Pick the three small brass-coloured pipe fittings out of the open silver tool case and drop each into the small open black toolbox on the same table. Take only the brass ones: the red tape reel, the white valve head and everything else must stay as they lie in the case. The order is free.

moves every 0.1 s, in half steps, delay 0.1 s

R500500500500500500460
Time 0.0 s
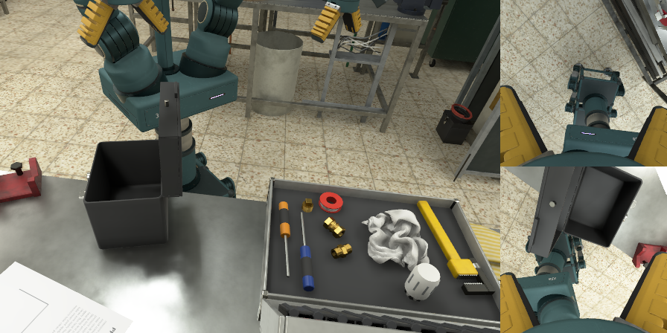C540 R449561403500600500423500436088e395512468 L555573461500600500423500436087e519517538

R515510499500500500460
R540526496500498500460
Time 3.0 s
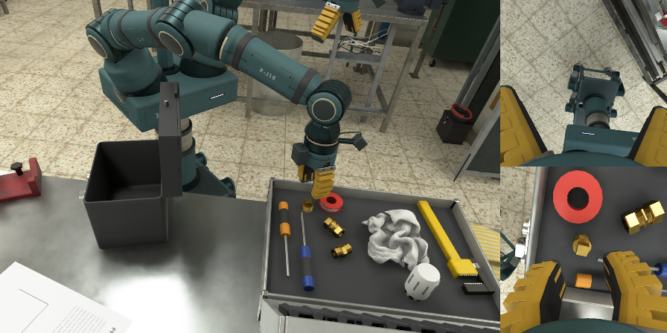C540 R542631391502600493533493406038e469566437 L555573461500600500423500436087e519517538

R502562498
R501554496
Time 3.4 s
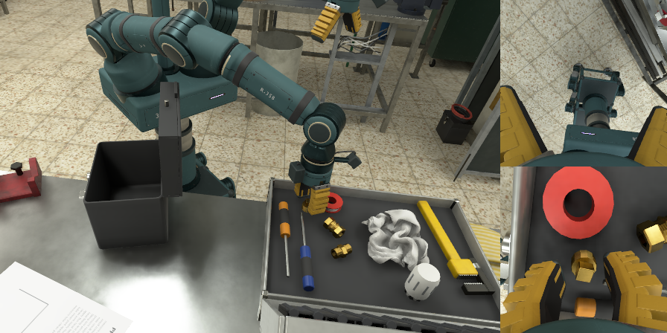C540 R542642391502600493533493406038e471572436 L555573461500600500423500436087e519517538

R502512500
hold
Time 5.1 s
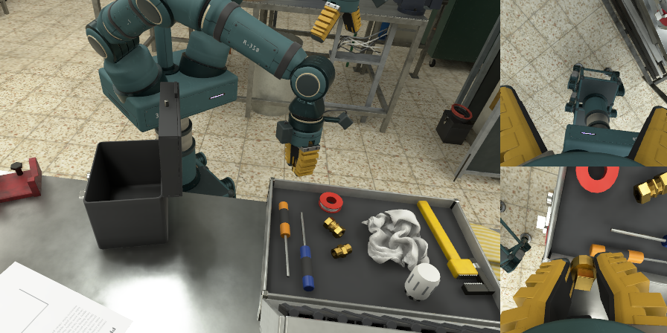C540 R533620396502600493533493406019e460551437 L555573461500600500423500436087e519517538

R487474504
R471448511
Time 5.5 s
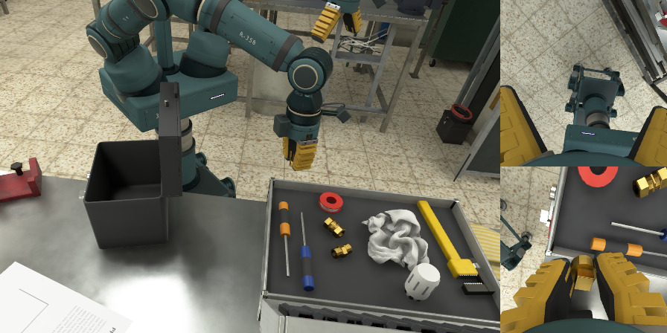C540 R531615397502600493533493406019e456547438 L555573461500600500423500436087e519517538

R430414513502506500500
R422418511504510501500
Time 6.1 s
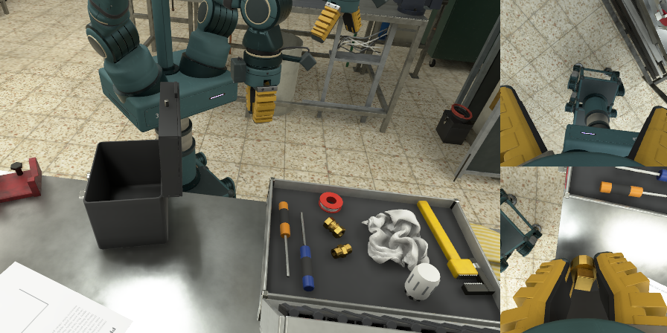C540 R507590401502600494525494403019e433527445 L555573461500600500423500436087e519517538

R397454496504512501500
R395460496504510501500
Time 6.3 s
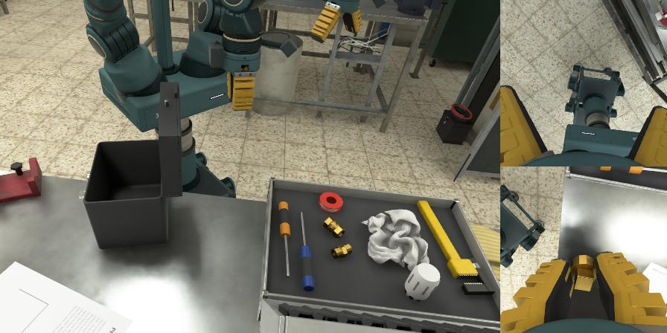C540 R497584401502600495520495402019e425523448 L555573461500600500423500436087e519517538

R389466495504512501500
R389474493502512502500
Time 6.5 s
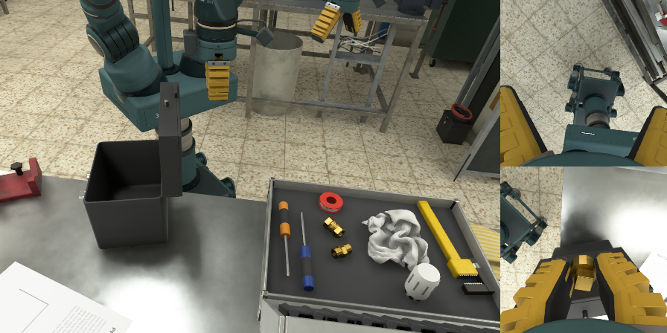C540 R485580401502600496517496402019e417519452 L555573461500600500423500436087e519517538

R390488491502512502500
R390502491502512500500
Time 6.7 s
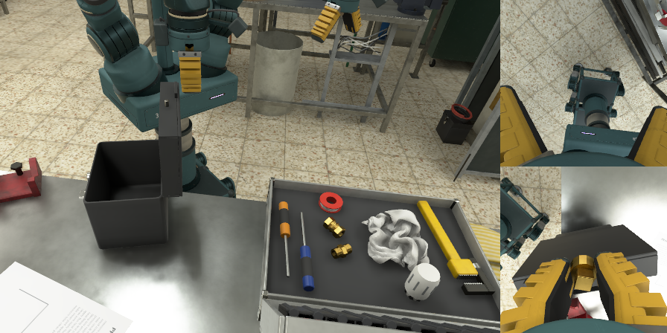C540 R474577400501600497512496401019e409516456 L555573461500600500423500436087e519517538

R392522489504512501500
R400542491504510501500
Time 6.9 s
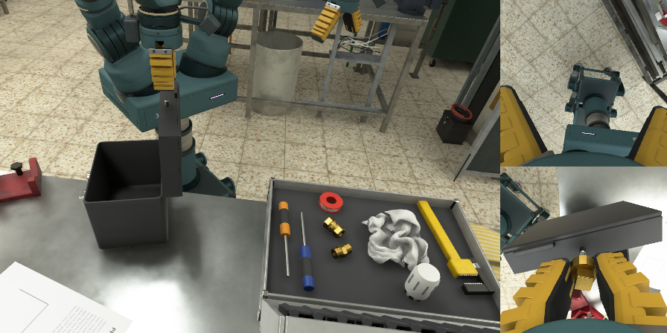C540 R462577399501600497508497400019e402515459 L555573461500600500423500436087e519517538

R418568490502510500500
R438586492502512500500
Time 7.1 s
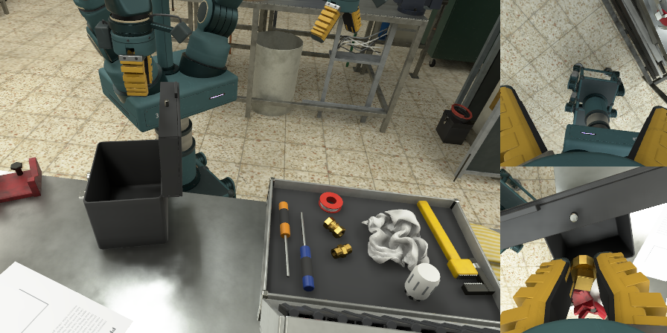C540 R453580398501600498505498400019e398514462 L555573461500600500423500436087e519517538

R456600493502510502500
R471606494502508502500
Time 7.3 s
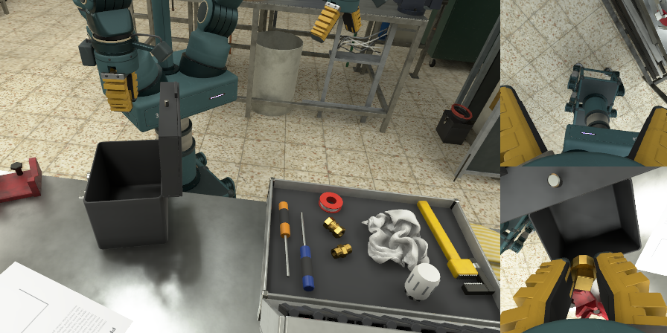C540 R444590397501600499500499400019e396514462 L555573461500600500423500436087e519517538

R485608495500506500500
R491610496
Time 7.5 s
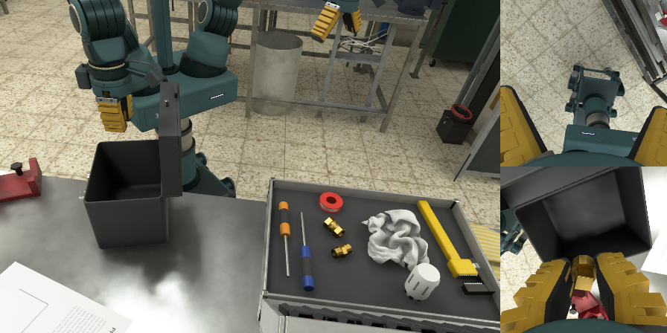C540 R441602397500600500497500400019e397516459 L555573461500600500423500436087e519517538

R496612497
R499612496
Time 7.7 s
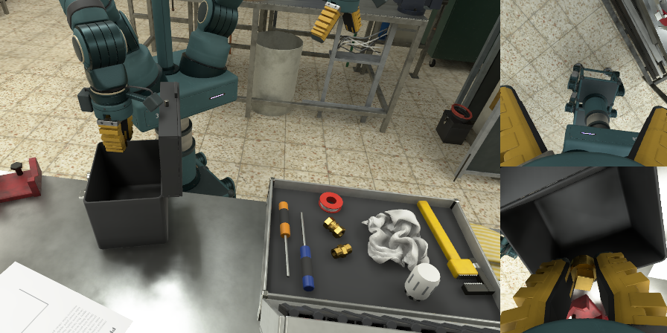C540 R440614396500600500495500400019e399518454 L555573461500600500423500436087e519517538

R501604496
R500598498500500500525
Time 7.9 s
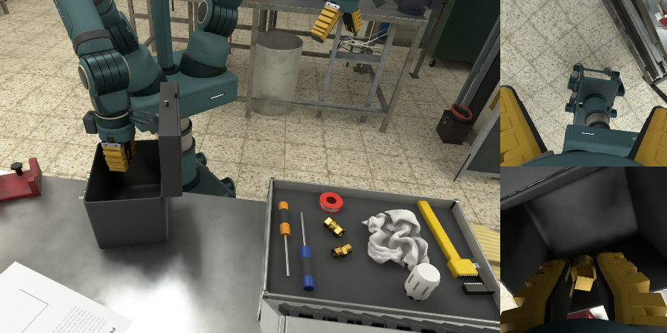C540 R439626396500600500495500400019e403522448 L555573461500600500423500436087e519517538

R498578498
R500556498
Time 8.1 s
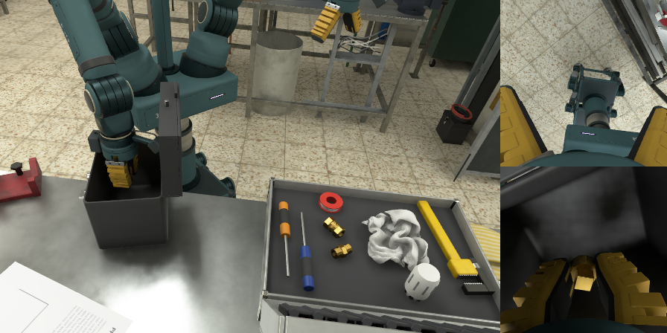C540 R439637395500600500495500400019e406526442 L555573461500600500423500436087e519517538

R500528500
R500510502
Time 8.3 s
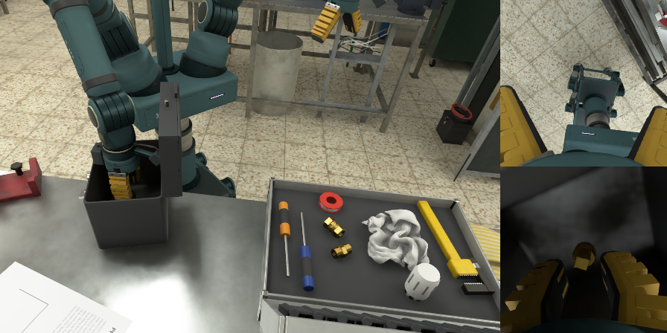C540 R440643395500600501495501400039e408529438 L555573461500600500423500436087e519517538

hold
hold
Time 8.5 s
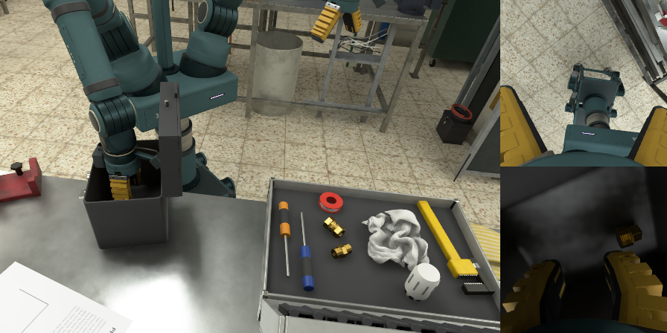C540 R439644395500600500495500400039e408529437 L555573461500600500423500436087e519517538

hold
hold
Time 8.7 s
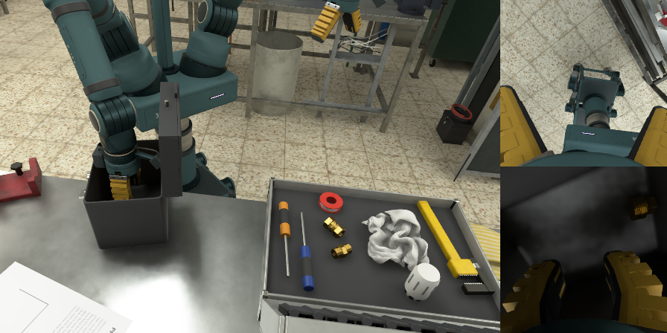C540 R439644395500600500495500400039e408529437 L555573461500600500423500436087e519517538

hold
hold
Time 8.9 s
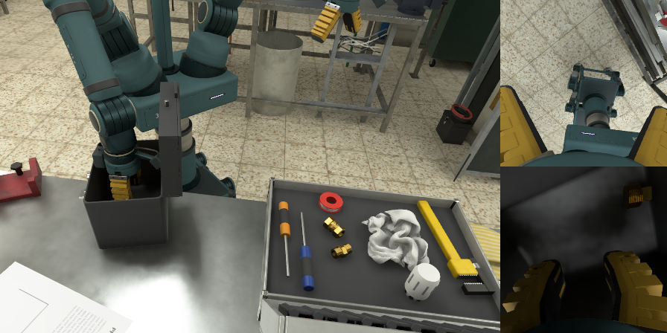C540 R439644395500600500495500400039e408529437 L555573461500600500423500436087e519517538

hold
hold
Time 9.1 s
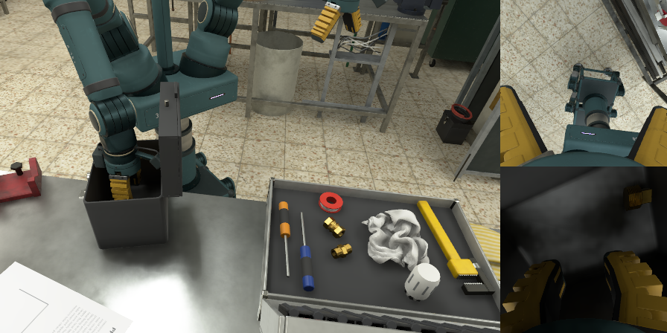C540 R439644395500600500495500400039e408529437 L555573461500600500423500436087e519517538

hold
R499470494
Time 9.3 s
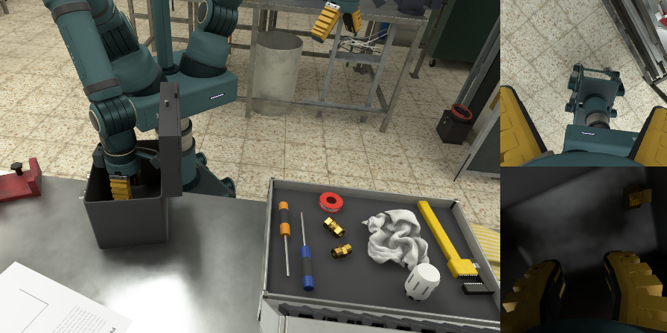C540 R439644395500600500495500400039e408529437 L555573461500600500423500436087e519517538

R500438490
R498410487
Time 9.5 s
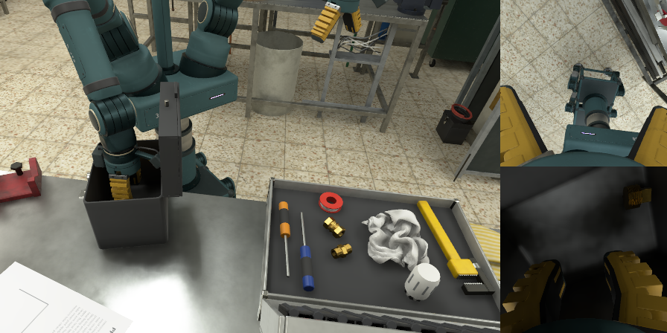C540 R439642395500600500495500400039e408528438 L555573461500600500423500436087e519517538

R501398486
R502388482
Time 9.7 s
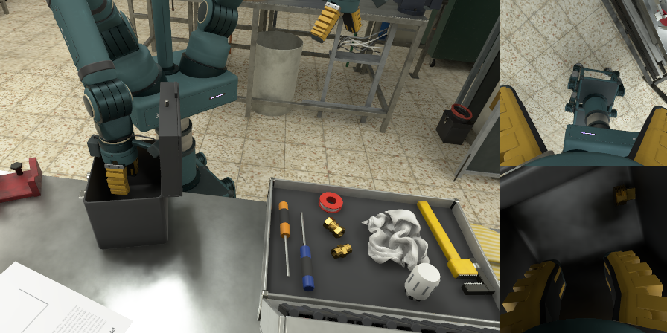C540 R439633394500600500495500400039e405525443 L555573461500600500423500436087e519517538

R502388482500502500500
R505388483498504498500
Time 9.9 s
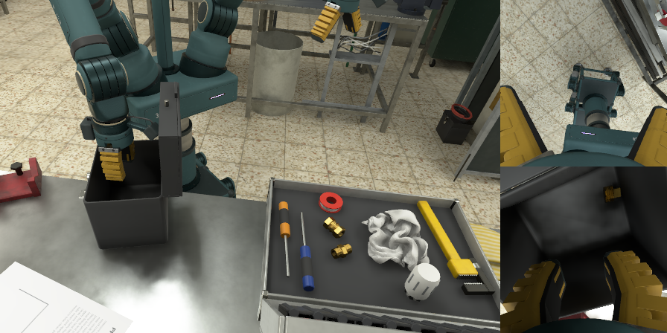C540 R439621392500600500495500400039e402521448 L555573461500600500423500436087e519517538

R511390484497510495500
R522394484496516491500
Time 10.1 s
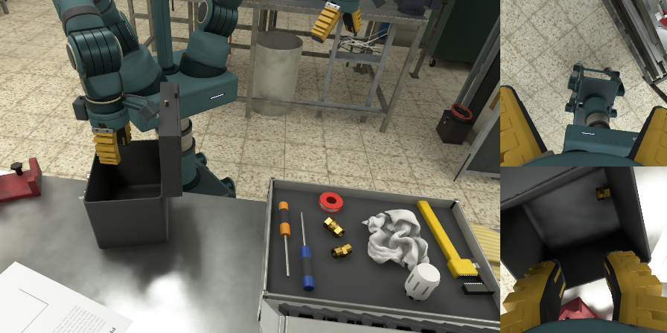C540 R440609390501600499494499400039e400519453 L555573461500600500423500436087e519517538

R538398483496520489500
R558410483494522489500
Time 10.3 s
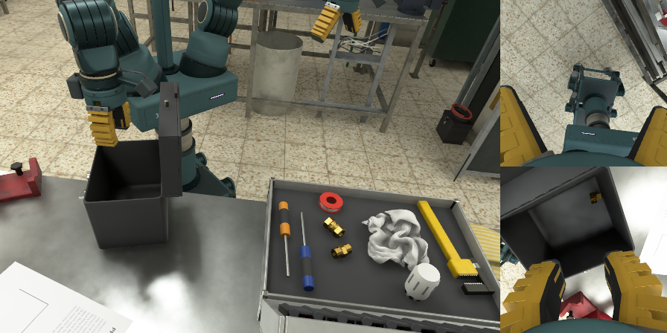C540 R442597388504600497488498401039e398517456 L555573461500600500423500436087e519517538

R576424484494524489500
R594446488494524489500
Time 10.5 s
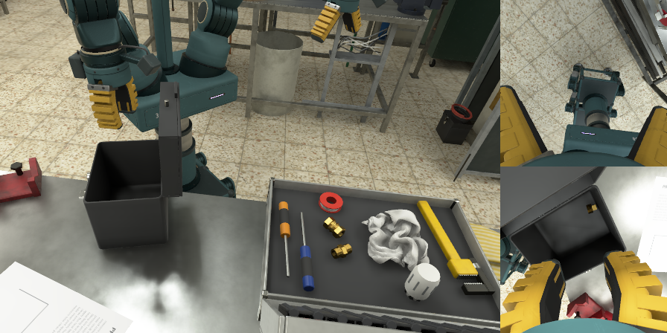C540 R447587386508600495480496402039e399516457 L555573461500600500423500436087e519517538

R608468491492524486500
R615490494492524486500
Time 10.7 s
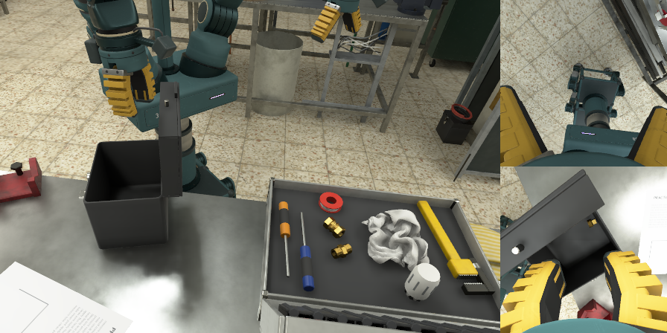C540 R457580385511599492471495404039e402516456 L555573461500600500423500436087e519517538

R613506496492522486500
R612518500492522488500
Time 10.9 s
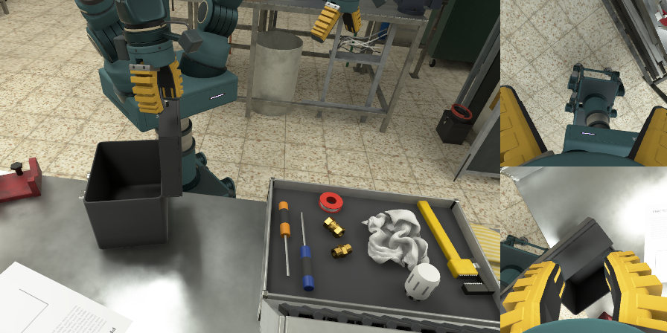C540 R469579384515598488462494407039e407518453 L555573461500600500423500436087e519517538

R610526501492524488500
R612530500492524486500
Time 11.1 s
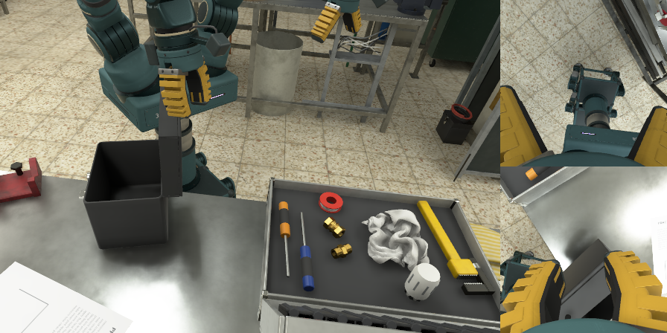C540 R481580384518597484455494411039e413519451 L555573461500600500423500436087e519517538

R610534499492522486500
R606538498492522486500
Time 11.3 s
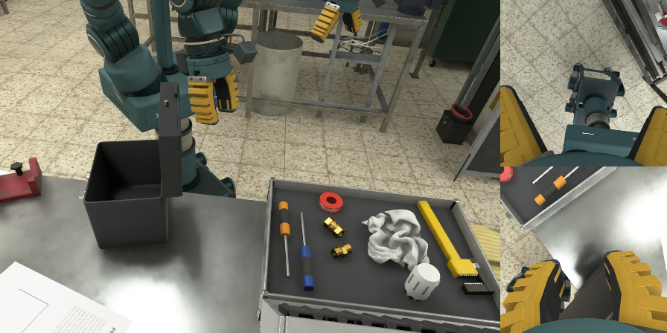C540 R493584384521596480447494416039e420521449 L555573461500600500423500436087e519517538

R606544498492524486500
R602550498492524486500
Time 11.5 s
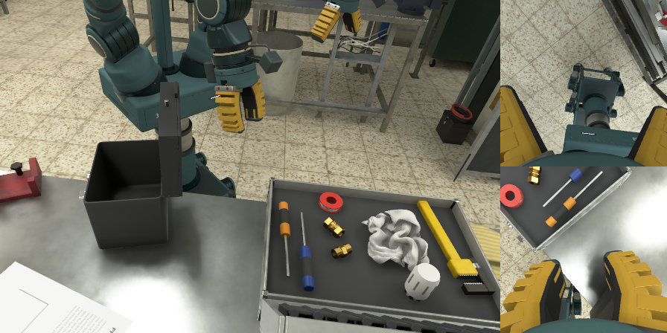C540 R505587384524594476440495420039e428524447 L555573461500600500423500436087e519517538

R603556496492524486500
R595562494490522488500
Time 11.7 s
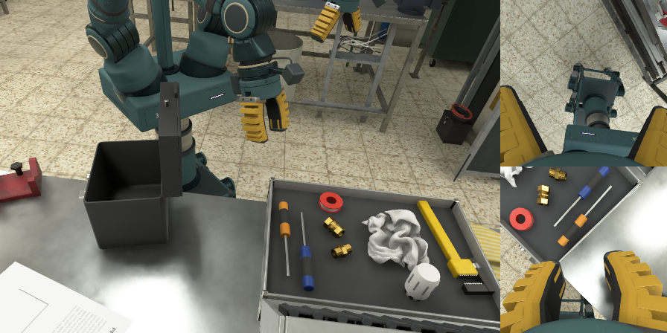C540 R516593384526592471432496426039e437527446 L555573461500600500423500436087e519517538

R591570493490522488500
R583578492492520488500
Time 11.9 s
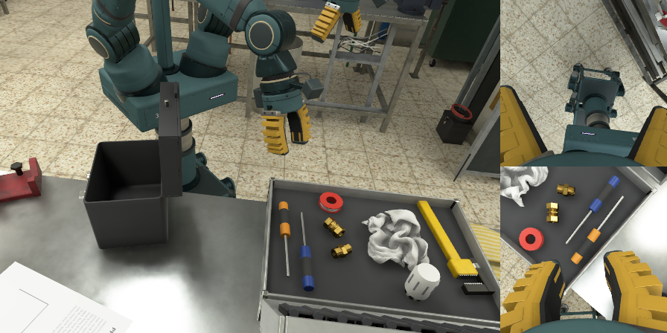C540 R526599383527590467426497432039e446532446 L555573461500600500423500436087e519517538

R575582490494518489500
R569590491495512493500
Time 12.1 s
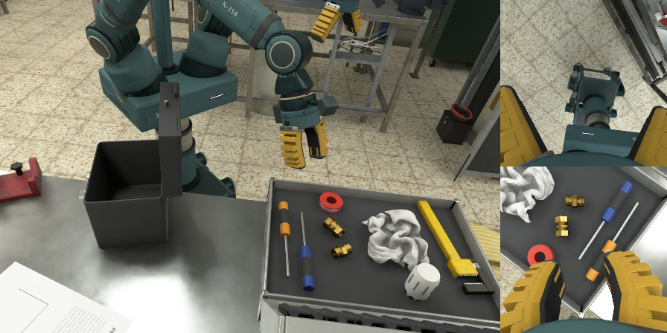C540 R535607383528588462421499438039e455538446 L555573461500600500423500436087e519517538

R559592489e560578485
R545580490
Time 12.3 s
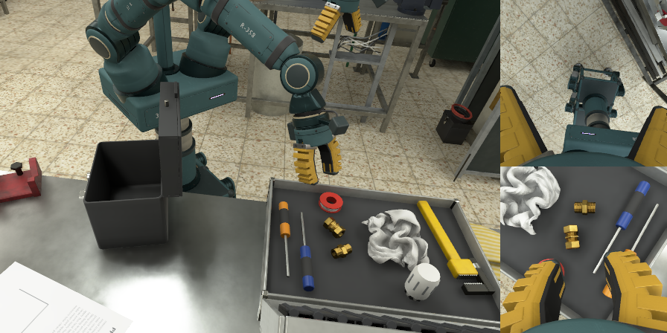C540 R543616382528587460418500442039e463545446 L555573461500600500423500436087e519517538

R528564491
R513536494
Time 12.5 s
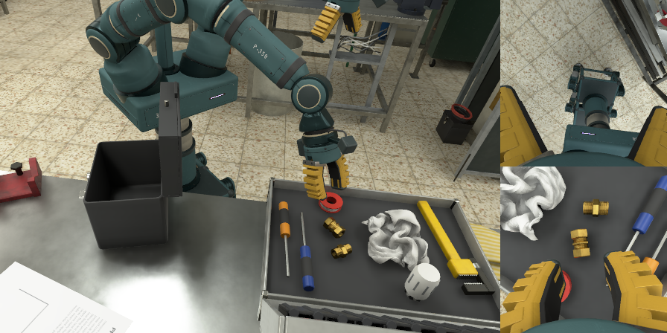C540 R549625381528587459418500443039e468553444 L555573461500600500423500436087e519517538

hold
hold
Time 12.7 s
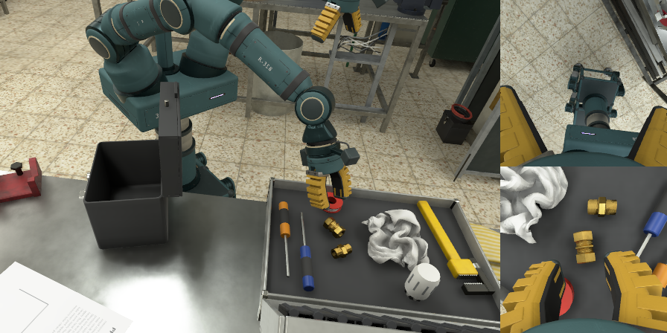C540 R550629380528587459418500443039e470557443 L555573461500600500423500436087e519517538

R498500500
R500504498
